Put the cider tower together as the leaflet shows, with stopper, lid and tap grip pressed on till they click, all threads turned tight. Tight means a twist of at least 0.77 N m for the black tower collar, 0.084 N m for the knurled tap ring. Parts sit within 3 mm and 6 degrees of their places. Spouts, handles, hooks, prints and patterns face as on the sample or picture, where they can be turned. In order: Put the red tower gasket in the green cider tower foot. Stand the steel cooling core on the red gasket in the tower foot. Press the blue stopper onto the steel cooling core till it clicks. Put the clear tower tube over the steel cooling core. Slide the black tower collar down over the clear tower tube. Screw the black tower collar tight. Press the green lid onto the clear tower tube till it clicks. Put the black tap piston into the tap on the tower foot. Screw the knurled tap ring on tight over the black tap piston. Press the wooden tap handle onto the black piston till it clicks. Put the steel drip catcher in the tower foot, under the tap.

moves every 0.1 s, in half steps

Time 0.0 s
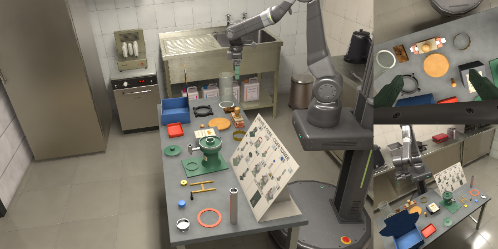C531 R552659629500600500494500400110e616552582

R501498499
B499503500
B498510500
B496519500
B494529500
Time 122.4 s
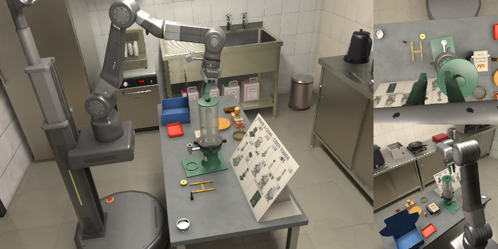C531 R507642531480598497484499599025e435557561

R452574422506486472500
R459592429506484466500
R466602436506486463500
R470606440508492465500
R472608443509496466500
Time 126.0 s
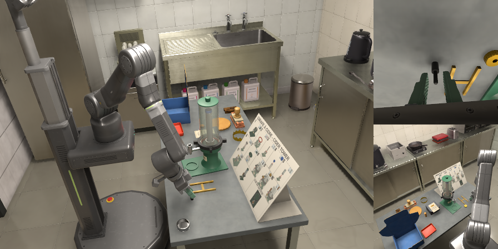C531 R489730488541591512471500596024e451588509

hold
hold
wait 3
R499482501
R499462504
R498442518500498500500
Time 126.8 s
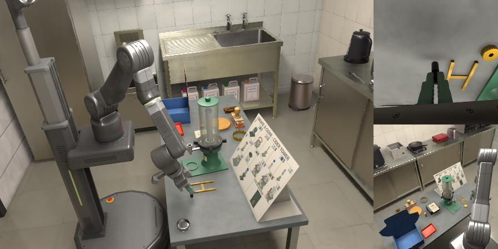C531 R489725488541591512471500596005e449585511

R497428534500494500500
R498414555500490500500
R498410572500484500500
R499412585500478500500
R500418592501476501500
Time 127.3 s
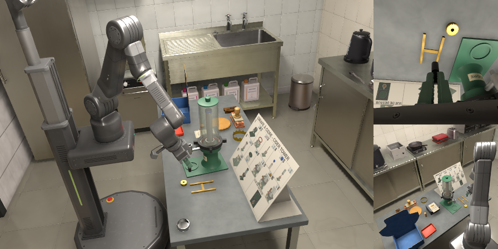C531 R489702506538591517458501591005e440567529

R501424599501476501500
R501432602500476500500
R500446600501478499500
R500464595501482499500
R499490582500490500500
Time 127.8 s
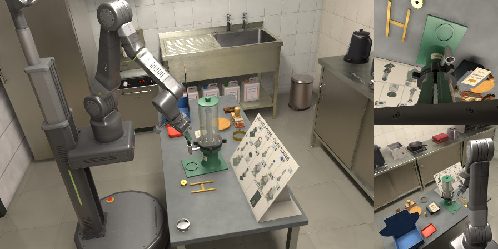C531 R489688530535591524442501582006e429556549

R499514568501494501500
R499526545
R498528521
R498516507
R499504501
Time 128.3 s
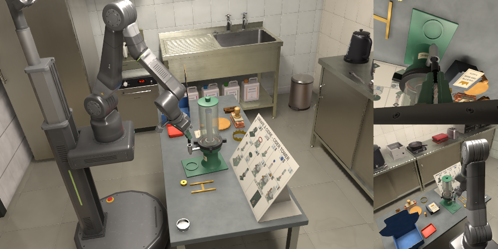C531 R489693540533591525440500580006e433557552

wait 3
R499500501
R499504501
R500508500500500497500
R499510499
R497512500
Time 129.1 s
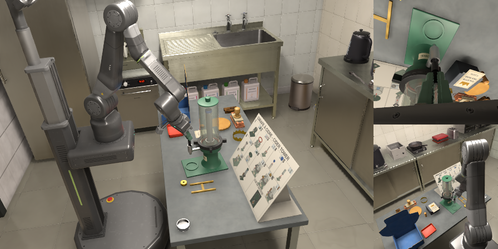C531 R489695540534590526440500580006e435558551

R499512501
R500510500
R499508499
R497510500
R499514501499500499500
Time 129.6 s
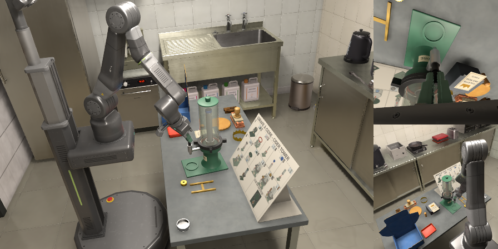C531 R489697540535590526440500580006e437559549

R499516501
R499518501
R499518501
R499518501
R499518501
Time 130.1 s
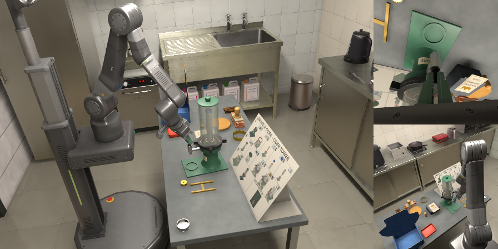C531 R489700540536590525440501580006e439561548

R501518501
R503518503
R501520504
R500500500500500500500
hold
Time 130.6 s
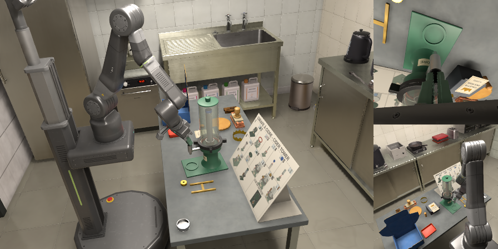C531 R489701540536590526440501580006e440562548

hold
R499500501
hold
hold
R499500501499500501517
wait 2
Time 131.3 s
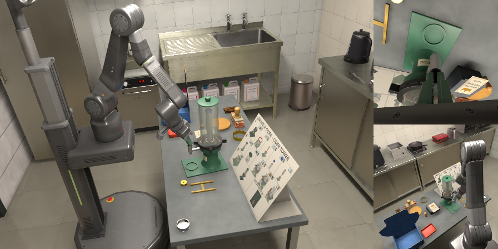C531 R489701540535590525440501580014e440561548

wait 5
R497500500
hold
hold
hold
R492484497
R486468491
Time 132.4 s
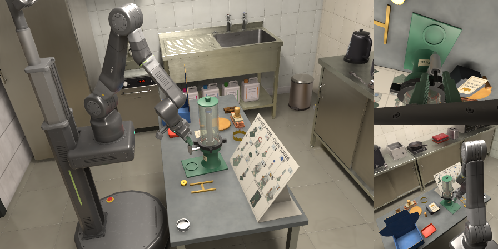C531 R488699539535590525440501580023e439561548

R479458484503500500500
R476460476501500499521
R478478457503504494500
R478506440507508490500
R483540428513518482500
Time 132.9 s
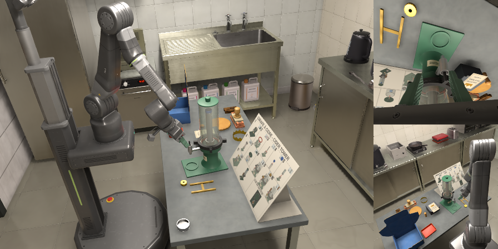C531 R482695528541587528444500583044e431558543

R487568426514528475500
R491588433515534472500
R494598445512534472500
R493594462507528479500
R493582476502518487500
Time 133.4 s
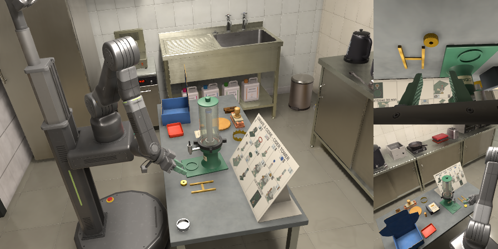C531 R480719513566572522469500595044e439580507

R496562490500508494500
R497542497
R499520501
hold
hold
hold
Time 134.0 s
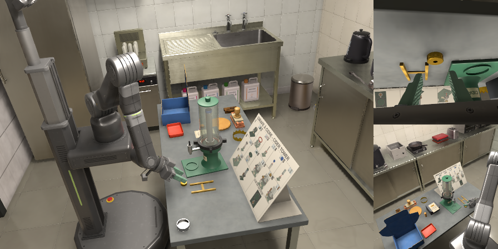C531 R480727512567571520471500596044e441591498

R499508501500502500500
R500516503501502499500
R500526503
R499530501
R497526503
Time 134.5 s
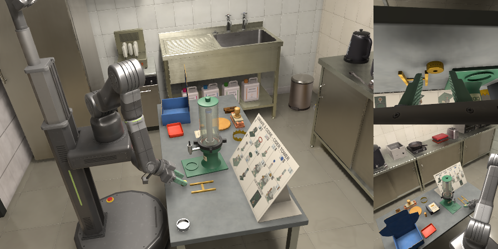C531 R480732512568571521471500596044e443596494

R499518501
R499510501
hold
hold
R499498501499500499460
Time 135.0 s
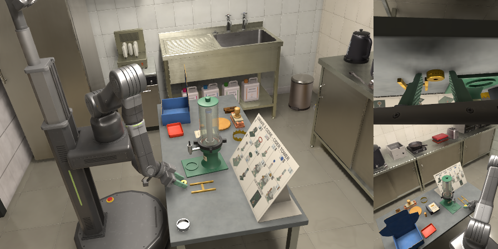C531 R480735512568571520471500596044e444599492

R499498501499500499460
R500498503500500500460
R501498501500500500462
hold
hold
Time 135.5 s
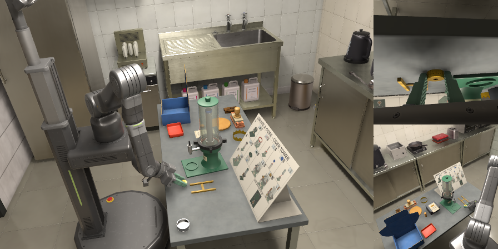C531 R480735512568570520471500596028e444599492

R499500501
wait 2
R499482501
R499464501
R500440506500494500500
R503422511501486499500
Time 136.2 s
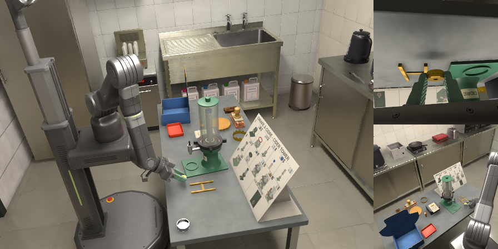C531 R480728512568570521470500595028e441592497

R505404520503470494500
R505396528503456494500
R507396535501446496500
R508402543501442499500
R509408547500442500500
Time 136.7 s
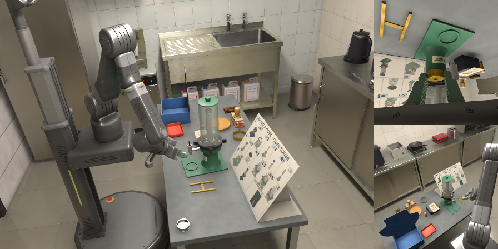C531 R482699521553568551431500572028e436571517

R511418551499444501500
R516438560497452503500
R522462565497460503500
R523492564496472501500
R520514555497484500500
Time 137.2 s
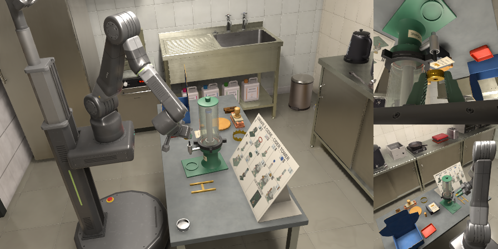C531 R486688536530571564410500543028e438564533

R514526537500492500500
R505528517
R501516504
R499504501
hold
hold
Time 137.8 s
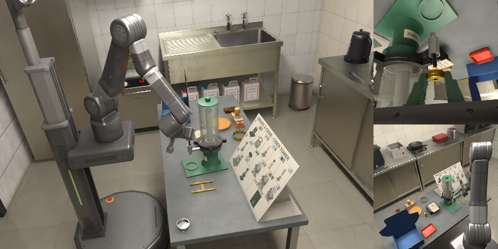C531 R489693540528571565408500540028e443567533

R497502500
R497506500
R499508501
R499510501
R499510501
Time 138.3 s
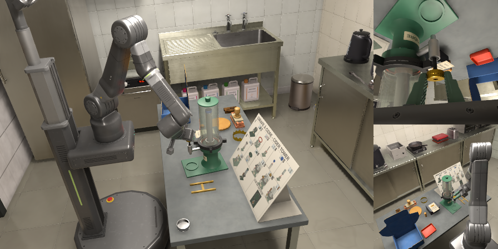C531 R488695540528571565408500540028e444569532

R499510501499500499500
R499510501
R496510501
R497510500
R499510501
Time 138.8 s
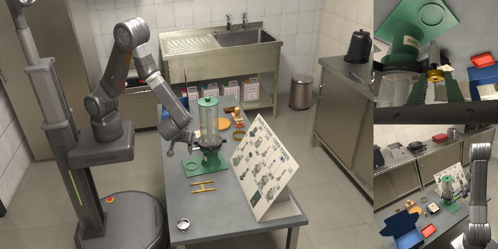C531 R488698540528571565408501540028e446570531

R499510501
R497510503
R499510501
R499510501
R499508501
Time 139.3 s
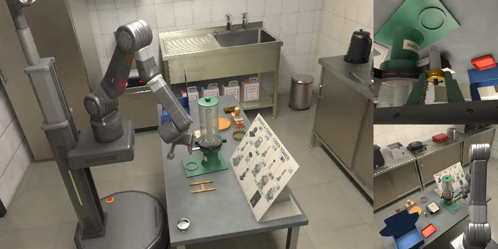C531 R488701540528571565408501540028e448573529

R497510503
R499510504
R499498501
hold
hold
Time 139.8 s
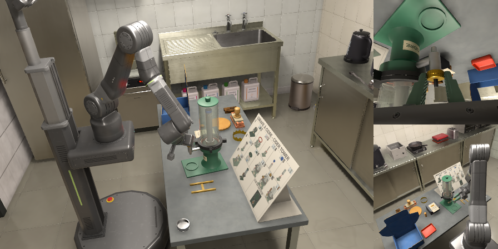C531 R488702540528571565408501540028e448573529

hold
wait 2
R497498500500520500500
R500498500500544500500
R500498500500568500500
R500498500500580500500
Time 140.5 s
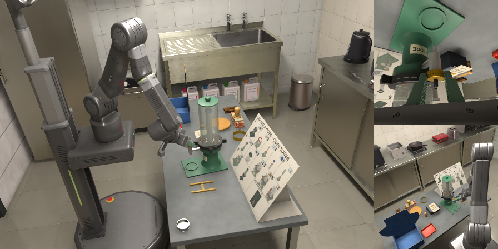C531 R489702540551570549430501571028e444570529

R499498499499570501500
R499500499500548500510
R497500500500526500504
hold
hold
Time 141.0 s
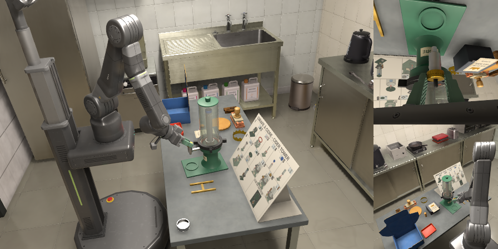C531 R489702540564570531456501590028e440567530

hold
hold
hold
hold
R499500499500496500500
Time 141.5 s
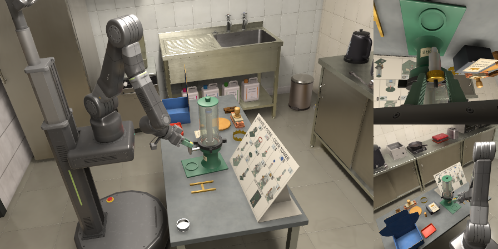C531 R489702540563571531455501589032e440567530

R493506490500478500500
R489512483501460501500
R499510493501470501500
R515506507
R527504516
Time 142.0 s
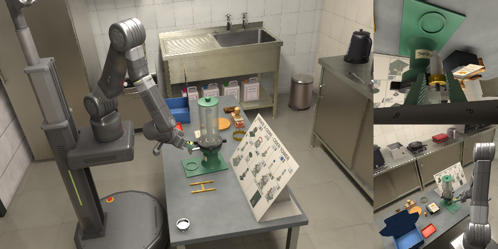C531 R489703539555570545438499578033e443570527

R525502517497498500500
R510502519497480500500
R490502518497462500500
R480500505499470499500
R477498491
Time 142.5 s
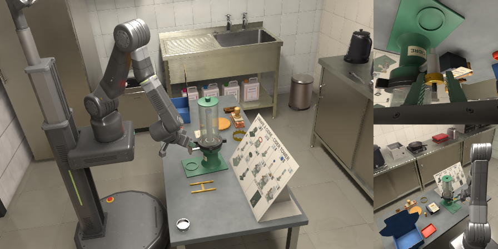C531 R489704541546571554424500565033e446571529

R475498483
R478498483
R490498484500496500500
R506498489500492500500
R516498502
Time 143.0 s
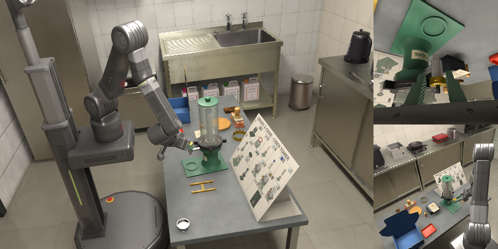C531 R487704537544571555422500562032e445572526

R518500519
R522500523500500500500
R519500523
R505500520
R491500514
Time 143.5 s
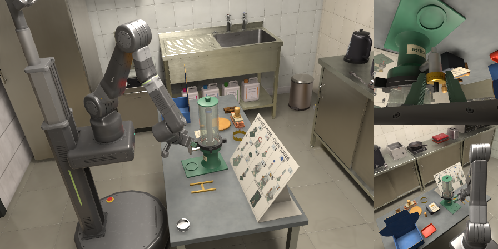C531 R490704542543571556421500561032e447572529

R482498501
R479498487
R473498481
R476498481
R490498484
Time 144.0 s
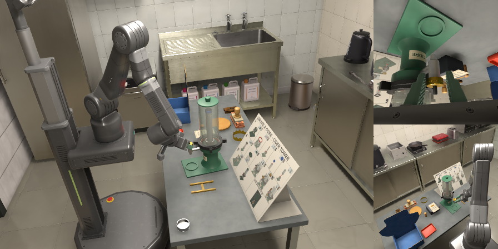C531 R486704538544571556421500562032e445572526

R507498490
R517498503
R518498516
R521498522
R521498522
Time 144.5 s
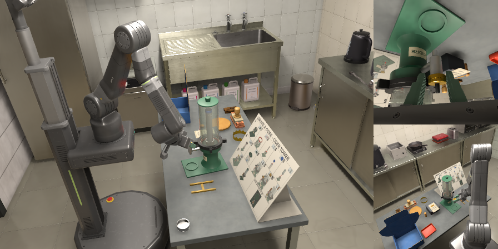C531 R490704541543571556421499561033e447572528

R507498518
R491498514
R482498501
R478498488
R473498481
